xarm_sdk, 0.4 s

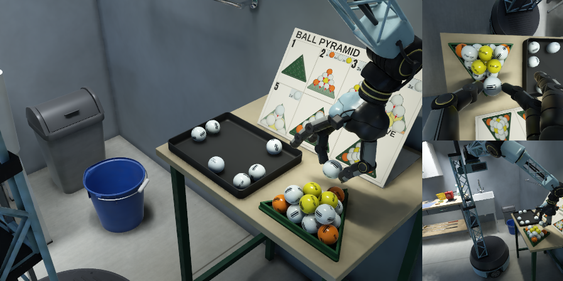R 436 -583 129, -13 25 -96, 31 93 20, 37, tips 0 -31 176, 30 95 176, 0 29 178, -30 95 176. Camera -353 -852 736, 66 51 -56, 59 -80 -3
arm.set_servo_cartesian([436.0, -582.5, 128.9, 168.0, -11.5, 164.3])
arm.set_gripper_position(204)
arm.move_thumb(0.0, -31.2, 176.0)
arm.move_index(30.3, 94.6, 176.3)
arm.move_middle(0.0, 28.7, 178.0)
arm.move_ring(-30.3, 94.8, 176.2)

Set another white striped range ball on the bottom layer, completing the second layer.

arm.set_servo_cartesian([434.3, -586.6, 127.1, 168.8, -11.8, 167.1])
arm.set_gripper_position(122)
arm.move_thumb(0.0, -23.0, 174.0)
arm.move_index(30.3, 94.3, 176.4)
arm.move_middle(0.0, 16.6, 174.3)
arm.move_ring(-30.3, 94.9, 176.1)
